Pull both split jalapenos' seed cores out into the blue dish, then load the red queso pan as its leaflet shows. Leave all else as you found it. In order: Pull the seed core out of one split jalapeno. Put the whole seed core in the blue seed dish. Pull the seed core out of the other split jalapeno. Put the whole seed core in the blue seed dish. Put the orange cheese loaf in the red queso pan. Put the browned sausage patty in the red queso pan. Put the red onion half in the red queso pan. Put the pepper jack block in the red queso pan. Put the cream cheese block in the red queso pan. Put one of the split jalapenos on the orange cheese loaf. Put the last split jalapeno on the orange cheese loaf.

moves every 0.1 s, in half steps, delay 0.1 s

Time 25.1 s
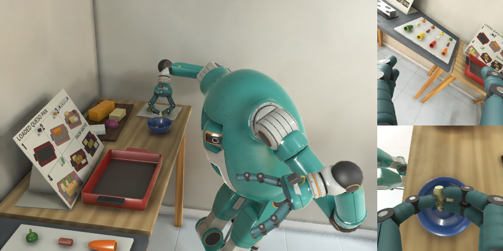C527 R476686638495576436400500507010t500485630i512513631m488512631e550657691 L545645429407537500484458590126t500575645i512426647m488426647e625683465

hold
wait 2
R500512500
R500526500
R500534500
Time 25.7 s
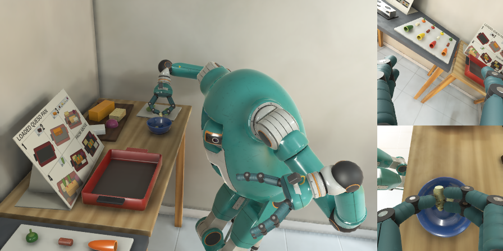C527 R476687638495576436400500507010t500485630i512513631m488512631e551658691 L545645429407537500484458590126t500575645i512426647m488426647e625683465

R500536500
R500532500
R499526502
R499516502
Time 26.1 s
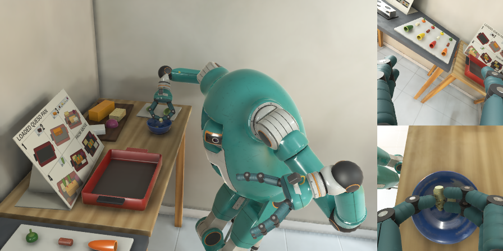C527 R476694638495576436400500507010t500485630i512513631m488512631e552661689 L545645429407537500484458589126t500575645i512426647m488426647e625683465

hold
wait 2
Rt500503498i500498499m500498499
Rt500501500i500499500m500499500
Rt500498500i500502500m500502500
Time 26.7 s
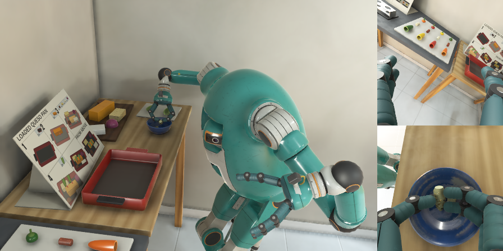C527 R476696638495576436400500507010t500485630i512513631m488512631e552661689 L545645429407537500484458589126t500575645i512426647m488426647e625683465

Rt500497500i500503500m500503500
Rm500504500
Rt500499500i500502500
hold
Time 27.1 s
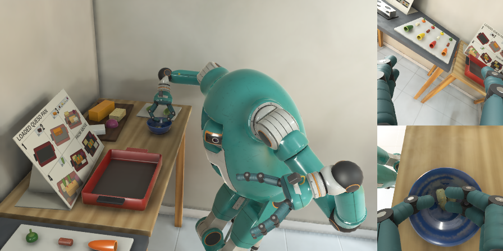C527 R476696638495577436400500507016t500483630i512515631m488515631e552661689 L545645429407537500484458589126t500575645i512426647m488426647e625683465

hold
R500494500
R500482500
R500470500
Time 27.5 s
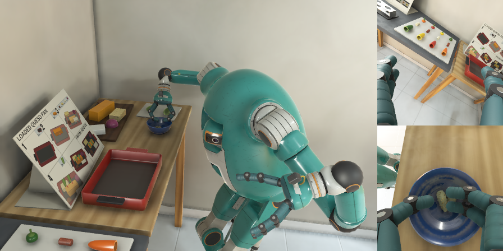C527 R476695638495576436400500507016t500483630i512516631m488516631e551660689 L545645429407537500484458589126t500575645i512426647m488426647e625683465

R500462500
R500464500
R500472500
R500482500
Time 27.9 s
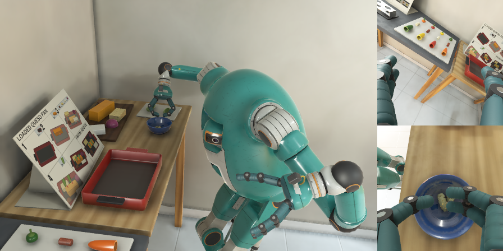C527 R476687638495577436400500507016t500483630i512516631m488516631e550658691 L545645429407537500484458589126t500575645i512426647m488426647e625683465

R500492500
hold
hold
Rt500498502i500502502m500502502
Rt500486512i500514511m500514511
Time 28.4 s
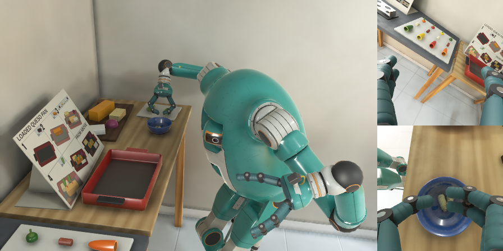C527 R476686638495577436400500507017t500482630i512516631m488516631e550657691 L545645429407537500484458589126t500575645i512426647m488426647e625683465

Rt500465518i500535517m500535517
Rt500455513i500547513m500547513
Rt500460504i500542504m500542504
Rt500477499
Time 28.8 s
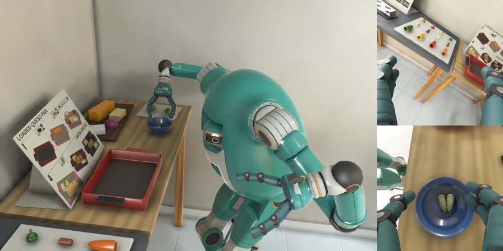C527 R476686638495576436400500507107t500438648i512562649m488562648e550657691 L545645429407537500484458589126t500575645i512426647m488426647e625683465

Rt500487498i500512498m500512498
hold
hold
R499496502t500500499i500499500m500499500
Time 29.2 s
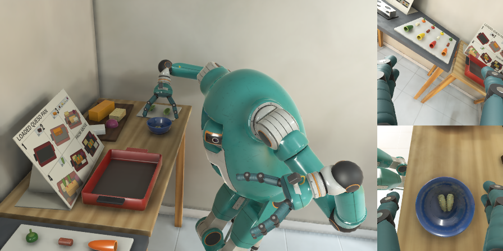C527 R476686638495576436400500507126t500425646i512574647m488574646e550657691 L545645429407537500484458589126t500575645i512426647m488426647e625683465

R492484507496500498500t500510500i500490500m500490500
R480470517495500497500t500512500i500488500m500488500
R457458527496502496500t500511500i500489500m500489500
R435454534498504495500t500508500i500489500m500489500e437466522
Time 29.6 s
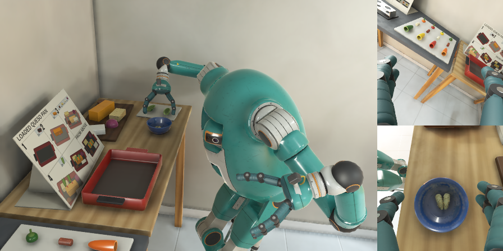C527 R471680642496575434400502508108t500437646i512562647m488562647e545655693 L545645429407537500484458589126t500575645i512426647m488426647e625683465

R417460539502506496500t500506500i500489500m500489500e420458520
R407474538504508497500t500505500i500489500m500489500
R402484538505510498500t500506500i500490500m500489500
R401490540507510499500t500507500i500496500m500496500
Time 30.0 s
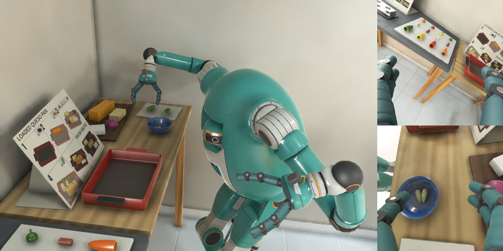C527 R452674650495576435401504513088t500444646i512549647m488549647e527647696 L545645429407537500484458589126t500575645i512426647m488426647e625683465

R402494542507510499500t500508500i500496500m500496500
R401496544506510501500t500503500i500500499m500499500
R403496545506512501500t500499500i500496500m500495500
R404498548508512502500t500500499i500498500m500498500e429458484
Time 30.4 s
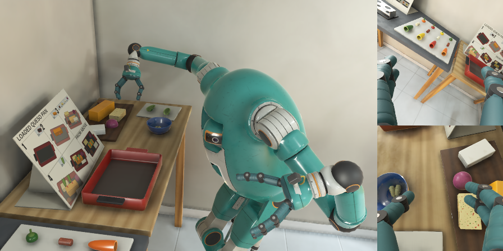C527 R431672659491579439402505520079t500449646i512546647m488546647e510640695 L545645429407537500484458589126t500575645i512426647m488426647e625683465

R406498549507512504500t500504499m500499500e427454481 Le500500500
R408498548505512503500i500498500m500498500
R418496546505512503500t500503500i500500499m500501500
R429498542505512503500t500502500i500498500m500499500
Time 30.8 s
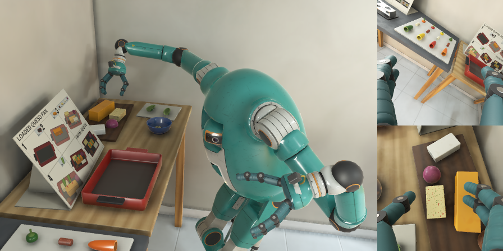C527 R412671670485581443404503528074t500453645i512544647m488544647e494631689 L545645429407537500484458589126t500575645i512426647m488426647e625683465

R443496536505510503500i500501500m500501500
R457494527503508504500
R473496518504506502500
R488500510
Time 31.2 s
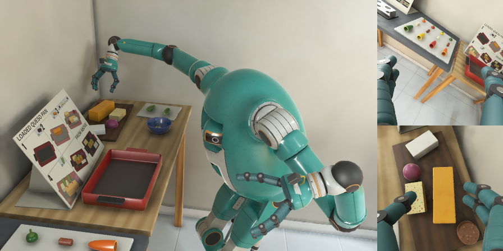C527 R402670676481582446406500534073t500454645i512544647m488544647e484629684 L545645429407537500484458589126t500575645i512426647m488426647e625683465

hold
R500502500
hold
hold
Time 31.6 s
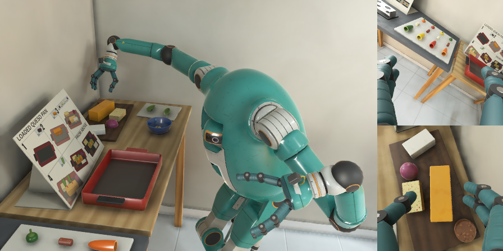C527 R402670676481582447406500534073t500454645i512544647m488544647e484629684 L545645429407537500484458590126t500575645i512426647m488426647e625683465

R497518492
R494540486
R491562478
R489572472499500502500
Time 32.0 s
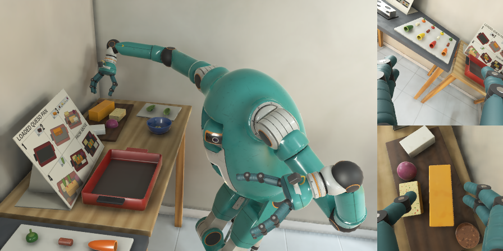C527 R401678673481582447406500534073t500454645i512544647m488544647e484633684 L545645429407537500484458589126t500575645i512426647m488426647e625683465

R492572476
R495564484
R496550491
R496536494
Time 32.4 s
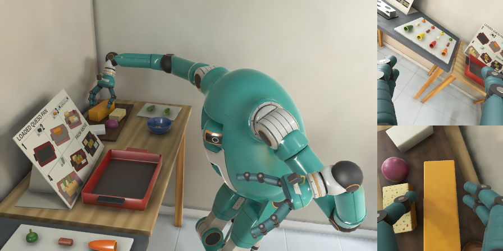C527 R400692670480582446406500534073t500454645i512544647m488544647e484640683 L545645429407537500484458589126t500575645i512426647m488426647e625683465

R499518497
R500506500
hold
hold
Rt500504500i500496500m500496500
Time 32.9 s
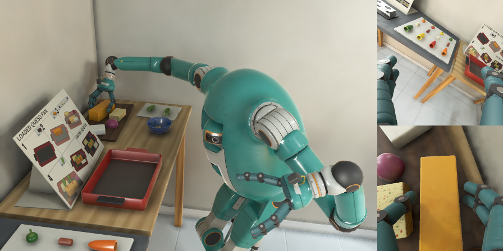C527 R399694669480582446406500534073t500454645i512544647m488544647e483642683 L545645429407537500484458590126t500575645i512426647m488426647e625683465

Rt500512500i500488500m500488500
Rt500512500i500488500
Rt500511500i500489500m500489500
Rt500503500i500498500m500498500
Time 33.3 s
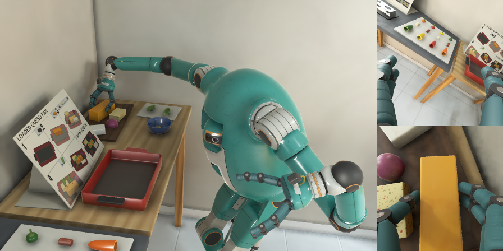C527 R399694669480582446406500534053t500464646i512534647m488534647e483642683 L545645429407537500484458589126t500575645i512426647m488426647e625683465

R500500500t500508499i500495499m500495499
Rt500514497i500491498m500491498
Rt500515497i500490498m500490498
Rt500517496i500487497m500487497
Re501512498
Ri500487498e502524496
Re498530495
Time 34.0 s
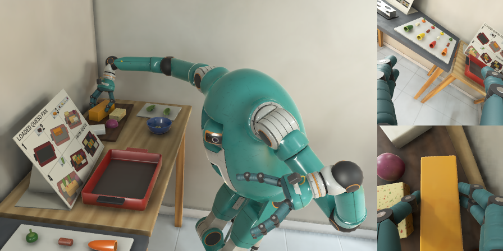C527 R400694669480582446406500534050t500466645i512533646m488533646e484644683 L545645429407537500484458590126t500575645i512426647m488426647e625683465

Re499530493
R500490500e496522494
R500472500e497506496
R502448492e500486504
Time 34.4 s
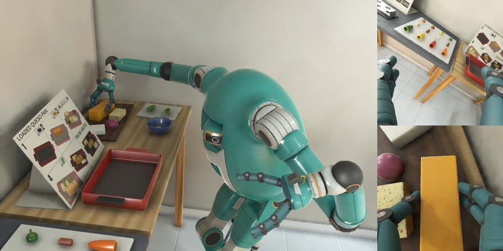C527 R400693669480582446406500535050t500466645i512533646m488533646e483649681 L545645429407537500484458590126t500575645i512426647m488426647e625683465

R507428481500498500500
R516432459500496500500
R528452427500492500500
R536472406500490500500
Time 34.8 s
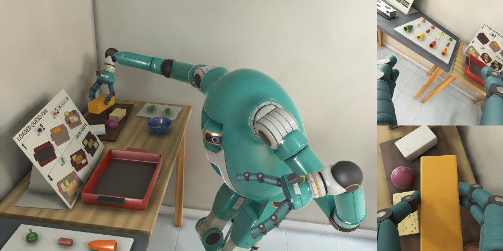C527 R402681663481582446405500533050t500466645i512533646m488533647e487644684 L545645429407537500484458590126t500575645i512426647m488426647e625683465

R537478400500490500500
R538480398498490499500
R538482398498488499500
R538484398498488499500
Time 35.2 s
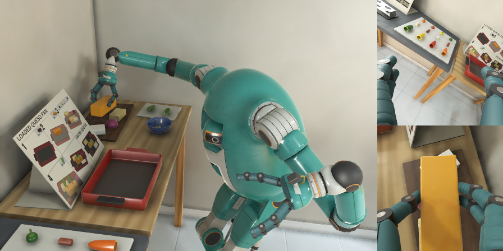C527 R410677641486582445403500525050t500466645i512533646m488533647e490645686 L545645429407537500484458590126t500575645i512426647m488426647e625683465

R538486398500490500500
R538488398500490500500e488508492
R538490398498490499500e480506487
R536490397497490501500e477494488
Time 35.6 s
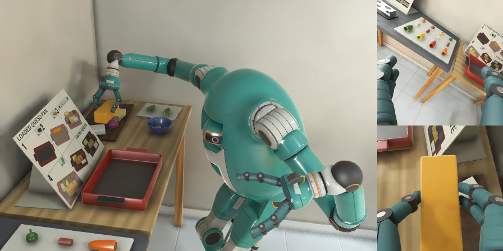C527 R418674619490582444402500518050t500466645i512533646m488533647e487646685 L545645429407537500484459590126t500575645i512426647m488426647e625683465

R538492398500492500500
R538494398
R538496398
R538498398
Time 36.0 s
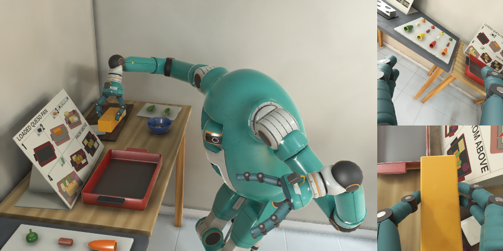C527 R426674597492583444401500514050t500466645i512533646m488533647e481642681 L545645429407537500484458590126t500575645i512426647m488426647e625683465

R537498396
R537500396
R536504397
R538506398
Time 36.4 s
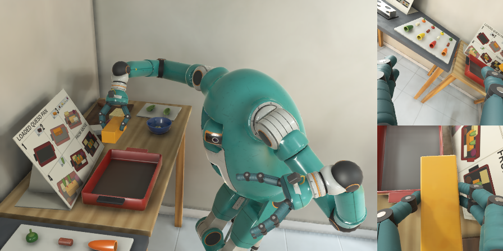C527 R435674575492583444401500514050t500466645i512533646m488533647e469645671 L545645429407537500484458589126t500575645i512426647m488426647e625683465

R538506398497498501500
R538508398
R538510398
R537510400
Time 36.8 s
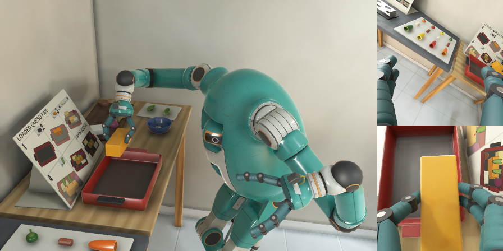C527 R443677553493582443401500513050t500466645i512533646m488533647e457653653 L545645429407537500484459590126t500575645i512426647m488426647e625683465

R536512406
R531512421
R522508444
R514502469
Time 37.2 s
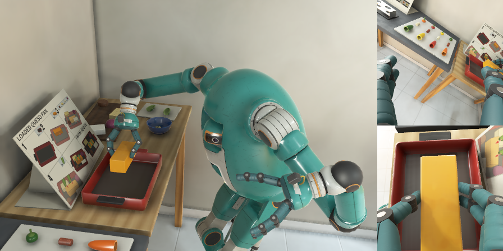C527 R450680534493582443401500513050t500466645i512533646m488533647e451658636 L545645429407537500484458589126t500575645i512426647m488426647e625683465

R506498488
hold
hold
hold
hold
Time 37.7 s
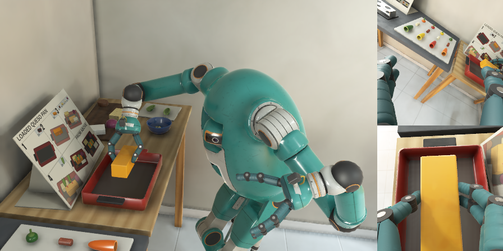C527 R451680531492582443401500513050t500466645i512533646m488533647e451659634 L545645429407537500484458589126t500575645i512426647m488426647e625683465

R496514504
R494532508e512524511
R496548507e519532512
R499554502e517530511
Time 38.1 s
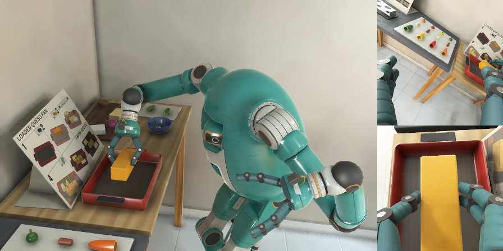C527 R450687532493582443401500513050t500466645i512533646m488533647e453663636 L545645429407537500484458589126t500575645i512426647m488426647e625683465

R500548500
R502538501
R500522500
R502516501
